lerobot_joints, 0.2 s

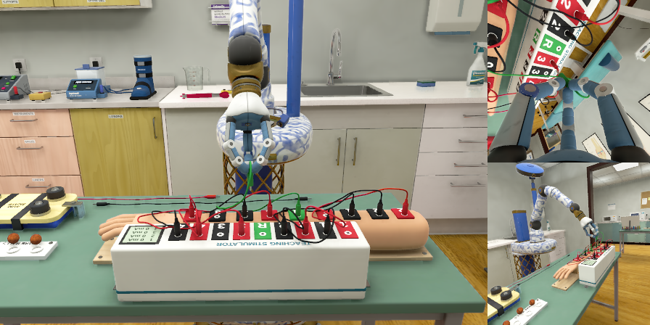R joints 10 30 9 99 -3 14 -3, 683 -21 1043, 61 2 -80, 79 2 61, 6, tips 0 -15 147, 9 3 144, -8 3 144. Torso joints 581. Base. Camera 1356 -24 1297, -94 -1 -34, -1 100 -2
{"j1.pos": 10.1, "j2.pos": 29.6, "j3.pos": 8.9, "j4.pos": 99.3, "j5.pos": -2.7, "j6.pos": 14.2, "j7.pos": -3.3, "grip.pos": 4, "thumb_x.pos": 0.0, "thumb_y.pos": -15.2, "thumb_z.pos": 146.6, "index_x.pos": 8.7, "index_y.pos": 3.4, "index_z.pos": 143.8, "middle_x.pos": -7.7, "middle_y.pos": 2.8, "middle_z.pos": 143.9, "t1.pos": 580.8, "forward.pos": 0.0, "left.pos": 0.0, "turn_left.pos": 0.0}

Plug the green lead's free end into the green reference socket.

{"j1.pos": 2.2, "j2.pos": 33.6, "j3.pos": 2.0, "j4.pos": 102.8, "j5.pos": -2.4, "j6.pos": -3.5, "j7.pos": 1.3, "grip.pos": 0, "thumb_x.pos": 0.0, "thumb_y.pos": -15.2, "thumb_z.pos": 146.6, "index_x.pos": 1.8, "index_y.pos": 1.9, "index_z.pos": 140.2, "middle_x.pos": -1.0, "middle_y.pos": 1.6, "middle_z.pos": 140.4, "t1.pos": 580.8, "forward.pos": 0.0, "left.pos": -0.1, "turn_left.pos": 0.0}
